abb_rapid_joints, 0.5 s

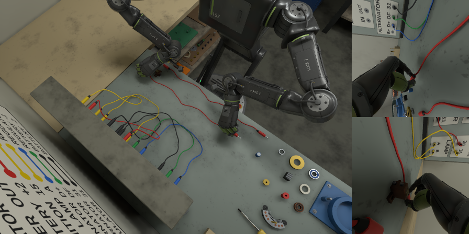R joints 90 30 -137 127 28 -106 91, 390 -262 11, 9 -74 -66, 99 10 2, 10, tips 13 29 124, 15 64 125, 6 44 74, -10 40 66, -22 39 60. L joints 86 47 -119 133 26 -105 79, 388 283 46, 1 64 -77, -100 0 -1, 1, tips 14 -36 124, 16 -59 125, 6 -44 65, -10 -42 58, -22 -41 52. Torso joints 456. Base. Camera 732 302 922, -26 -27 -93, -64 77 -5
T_ROB_R: MoveAbsJ [90.1,29.7,-136.7,126.7,28.0,-105.9,91.0], vmax, fine, tool0;
T_ROB_R: g_MoveTo 10.1;
T_ROB_R: Set_thumb [13.3,28.8,124.4];
T_ROB_R: Set_index [15.0,64.4,125.4];
T_ROB_R: Set_middle [6.3,43.5,74.1];
T_ROB_R: Set_ring [-9.8,40.4,66.0];
T_ROB_R: Set_little [-21.6,38.9,59.8];
T_ROB_L: MoveAbsJ [85.8,47.5,-119.0,132.8,26.1,-105.4,79.2], vmax, fine, tool0;
T_ROB_L: g_MoveTo 0.8;
T_ROB_L: Set_thumb [14.2,-35.9,124.1];
T_ROB_L: Set_index [15.7,-59.1,125.4];
T_ROB_L: Set_middle [6.5,-44.4,64.6];
T_ROB_L: Set_ring [-10.2,-41.9,57.7];
T_ROB_L: Set_little [-21.9,-41.0,52.4];
Set_torso [455.9];
Set_base [0.0,0.0,0.0];

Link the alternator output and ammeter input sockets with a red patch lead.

T_ROB_R: MoveAbsJ [89.7,29.8,-136.9,126.3,27.8,-105.2,91.1], vmax, fine, tool0;
T_ROB_R: g_MoveTo 0.0;
T_ROB_R: Set_thumb [14.9,36.3,124.5];
T_ROB_R: Set_index [16.0,57.1,125.8];
T_ROB_R: Set_middle [6.1,43.7,74.2];
T_ROB_R: Set_ring [-9.9,40.5,65.5];
T_ROB_R: Set_little [-21.2,39.3,59.4];
T_ROB_L: MoveAbsJ [85.9,47.4,-119.0,132.7,26.2,-105.4,79.1], vmax, fine, tool0;
T_ROB_L: g_MoveTo 0.0;
T_ROB_L: Set_thumb [15.3,-42.1,122.3];
T_ROB_L: Set_index [16.6,-53.0,123.5];
T_ROB_L: Set_middle [6.4,-44.4,64.8];
T_ROB_L: Set_ring [-10.3,-42.0,57.7];
T_ROB_L: Set_little [-21.5,-40.9,52.5];
